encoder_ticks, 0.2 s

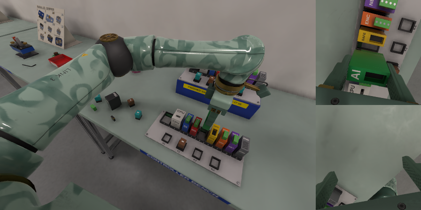R joints 124 73 -97 92 149 -136 115, 452 -469 251, 0 0 -100, -70 -71 0, 110. L joints 102 4 -89 81 129 -112 16, 479 -40 140, -1 1 -100, -99 15 1, 56. Torso joints 296. Base. Head 22 47. Camera 157 29 482, 64 26 -73, 37 -93 0
3459,2883,947,3093,3746,498,3360,110,3206,2090,1030,2971,3521,773,2227,56,296,0,0,2048,2297,2578

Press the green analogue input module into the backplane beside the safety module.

3459,2884,947,3093,3747,498,3360,110,3160,2092,1020,2976,3462,803,2213,45,296,0,0,2048,2296,2578
